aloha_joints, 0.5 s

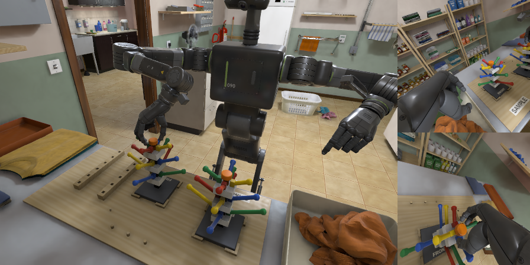R joints 99 41 -99 118 62 -104 120, 442 -200 247, 0 0 -100, 69 -72 0, 39, tips 11 20 124, 24 74 125, 5 74 125, -10 41 58, -22 41 53. L joints 114 103 -105 127 102 -46 10, 361 326 313, 15 -39 -91, -93 26 -26, 18, tips 15 -24 124, 16 -70 125, 6 -44 74, -10 -40 66, -22 -39 60. Torso joints 373. Base. Camera 959 189 644, -80 -34 -50, -40 92 2
[1.995, 1.803, -1.836, 2.219, 1.781, -0.797, 0.168, 0.19, 0.015, -0.024, 0.124, 0.016, -0.070, 0.125, 0.006, -0.044, 0.074, -0.010, -0.040, 0.066, -0.022, -0.039, 0.060, 1.723, 0.720, -1.723, 2.065, 1.088, -1.814, 2.095, 0.41, 0.011, 0.020, 0.124, 0.024, 0.074, 0.125, 0.005, 0.074, 0.125, -0.010, 0.041, 0.058, -0.022, 0.041, 0.053, 0.373, 0.000, 0.000, 0.000]

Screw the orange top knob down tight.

[1.995, 1.803, -1.834, 2.222, 1.779, -0.799, 0.173, 0.18, 0.015, -0.024, 0.124, 0.015, -0.070, 0.125, 0.006, -0.044, 0.074, -0.010, -0.041, 0.066, -0.021, -0.039, 0.059, 1.867, 0.848, -1.735, 2.182, 1.138, -1.775, 1.994, 0.48, 0.015, 0.016, 0.125, 0.024, 0.077, 0.125, 0.005, 0.077, 0.125, -0.010, 0.040, 0.064, -0.022, 0.039, 0.058, 0.373, 0.000, 0.000, 0.000]
